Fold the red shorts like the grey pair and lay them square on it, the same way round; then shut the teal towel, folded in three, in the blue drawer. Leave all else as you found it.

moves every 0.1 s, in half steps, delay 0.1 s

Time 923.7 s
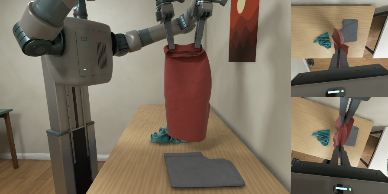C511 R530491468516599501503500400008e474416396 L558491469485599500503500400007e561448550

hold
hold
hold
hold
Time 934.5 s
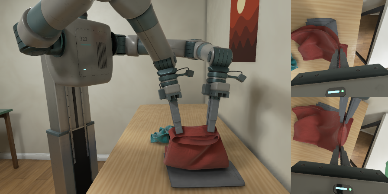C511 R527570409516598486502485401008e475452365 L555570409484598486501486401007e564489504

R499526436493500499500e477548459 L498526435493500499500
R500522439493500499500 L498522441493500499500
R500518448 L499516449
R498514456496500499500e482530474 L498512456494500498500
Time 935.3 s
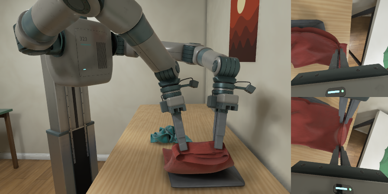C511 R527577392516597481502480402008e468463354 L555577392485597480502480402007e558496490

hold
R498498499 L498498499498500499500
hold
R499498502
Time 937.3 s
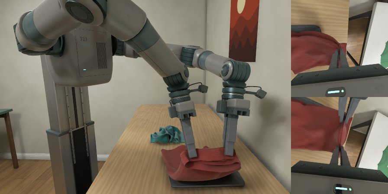C511 R534581386516596478502478403008e469468355 L563581387484596477502477403007e555499485

R541520461490500499500e523522522 L540520463491500498500
R538522462490500499500 L537522460489500498500
R535522459490500499500 L537522460489500498500e460520439
R529518467491500498500e512532510 L530516465
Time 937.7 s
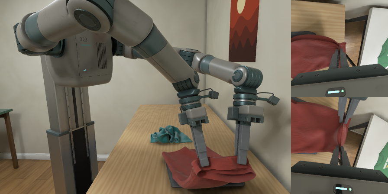C511 R541585379516595474502473404008e472471358 L570585380484595473502472404007e551503478

R519512474493500499500e506530505 L519512474494500498500
R507506485e503524503 L509506487
Re503514503
R500498500
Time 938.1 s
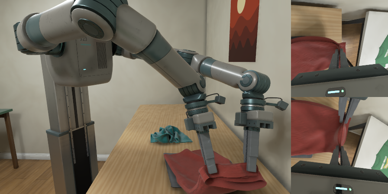C511 R545587375516594470502470405008e473475359 L573588375484594470501470405007e546505471

R499496502498500499500
hold
hold
hold
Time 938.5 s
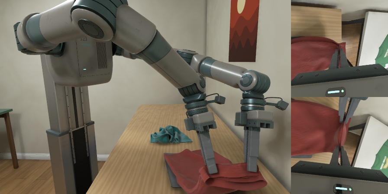C511 R545587375516594470502469405008e473475359 L574588375485594470501470405007e545505470

hold
R490498499 L487496500497500500500
R480498496 L479496497
R465498491 L464496493
R455498488 L454496489
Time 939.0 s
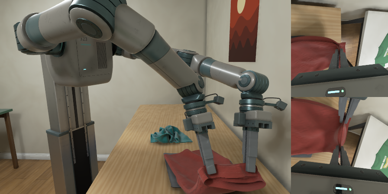C511 R543587374516594470501469405008e473475358 L572588375485594469501469405007e546505471

R449498485e468508467 L446496486
R448498484e460522461 L446496486
R448498484e459520462 L446496486
R449498483 L449496485
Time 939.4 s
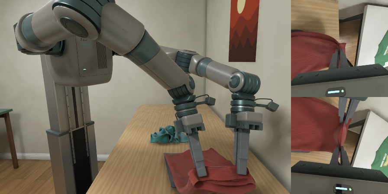C511 R535587372516594470502469405008e467475352 L563587372485594469501469405007e547505472

R456498486 L455496488
R465498491 L464498493
R479498497 L479496497
R490498499499500502500 L489496501
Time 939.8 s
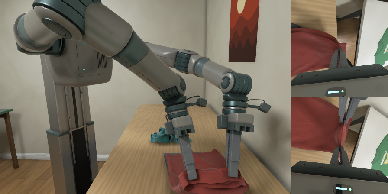C511 R528588369517594470502469405008e461476347 L556587370485594469501469405007e546505472

hold
hold
hold
hold
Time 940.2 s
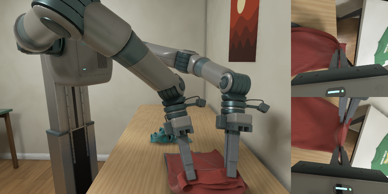C511 R528588369516594470502469405008e461476347 L556587369485594469501469405007e546505472

R500496497 L498498499
R501496493 L500498494
R502496489 L503498490
R503496487498500499500 L503496487500498500500
R503494487 L503496487
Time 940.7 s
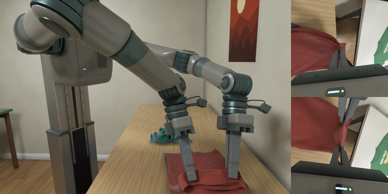C511 R528587367516594470502469405008e460476346 L556587368485594469501469405007e545505470

R502494489 L503496490
R501496493 L502496494
hold
R500494503 L499492504
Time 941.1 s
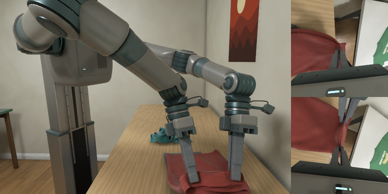C511 R529587365516594470502469405008e460476346 L557587366485594469502469405007e543505467

R499490507 L498490509
R498484514 L498482514
R497478521500500500500 L497476521501500498500
R498470530 L498468530
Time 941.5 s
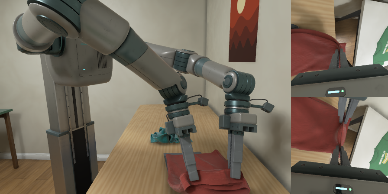C511 R529586366516594470502469405008e460475346 L557586367485594469502469405007e544505468

R497464537503500500500 L496464539
R497458547 L497458547502500501500e534474540
R497454556 L497454556
R496454563503500500500 L496454563504500501500
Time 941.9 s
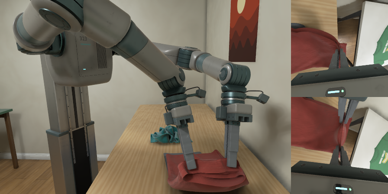C511 R529580373517594471502470405008e460472347 L557580373485594470502470405007e549501475

R495458567e525476524 L495458570
R497464571e528480526 L496462573
R496468575502500501500e534484531 L496468575
R496472578e537486537 L496472578
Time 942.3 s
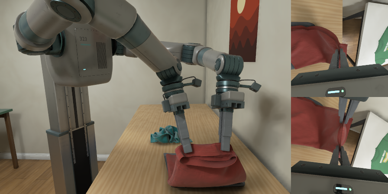C511 R528573384517595472502471404008e464468350 L557573384486595471502471404007e557496486

R496476581 L495476583502500501500
R495482583 L494482584
R495484585 L495482585
R495490583 L495488583e518492574
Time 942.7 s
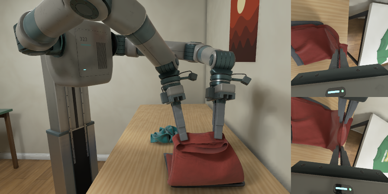C511 R528570397516595473502472404008e470465356 L556570398486595472502472404007e562493500

R495496580 L495494580499502502500e516496574
R495506577497500500500 L495506577497502500500e513500574
R496516575494500500500 L496516575496500502500
R496528573493500499500 L494528574494500500500
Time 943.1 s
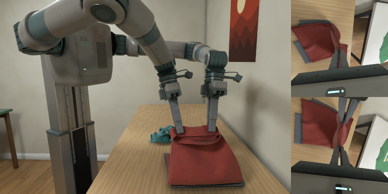C511 R527570411516595472502471404008e477466364 L556570412485594471502471404007e565492514

R497536571493500499500 L496536573494500500500
R495544570493500499500 L494544571494500500500
R494546569e542538571 L495546567494500500500
R494546566493500499500e539540571 L494546566493500499500e493530570
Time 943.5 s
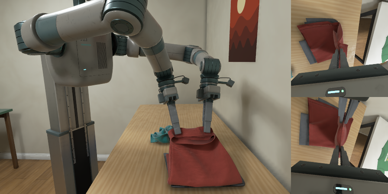C511 R527576423516593468502467406008e486471376 L556576424485593467502467406007e566495528

R493546563493500499500e535542572 L493546563492502501500e491526566
R495548561491500498500 L493548560492500501500
R495552559491500498500 L495552559492500501500
R496554557493500499500e519578558 L494554556492500501500
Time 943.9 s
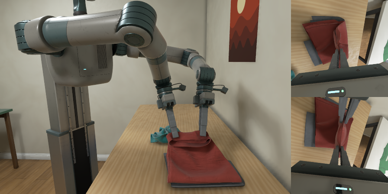C511 R527585434516592463501463407008e492478388 L555585435485592463502463407007e565500540

R496554554492500501500e513588556 L496554554492500501500
R495556551492500501500e504606548 L494556553493500499500
R495556551491500498500e501598554 L495556551493500499500
R495556549493500499500e497594553 L494556550493500499500
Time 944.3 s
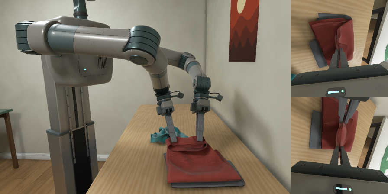C511 R527595444516590459502458409008e495492398 L555595444485590459502459409007e562505551

R495554546493500499500e492586549 L495552546493500499500
R496548539e492576546 L496548541493500499500
R495542533494500498500e489568541 L497542534
R498534527e488558532 L498534527496500499500
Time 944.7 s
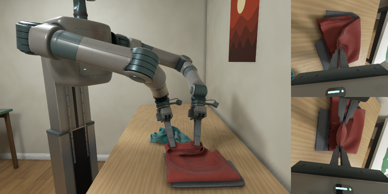C511 R527604451516588456501455411008e494507407 L555604452485588455502455411007e559509559

R497526521e489546525 L496528520
R498518514498500499500e491532516 L497518513
R498512509 L498512509
hold
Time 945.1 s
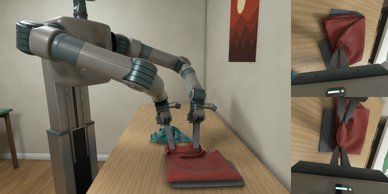C511 R527609455516587454501453412008e492515411 L554609456485587454502453412007e557511562

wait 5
R496498499 L496496499
hold
hold
L496498499
hold
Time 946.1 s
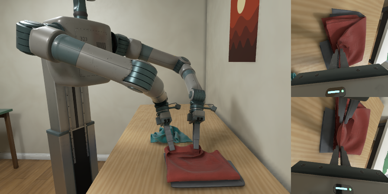C511 R526609455516587454501453412008e492516412 L554609456485587454502453411007e557511562

hold
R497498500502500501540 L497498500500500500540
R497498500504500501540 L497498500504500501540
R497500500510500501540 L497500500510500501540
R497500500514498499540 L497500500516500500540
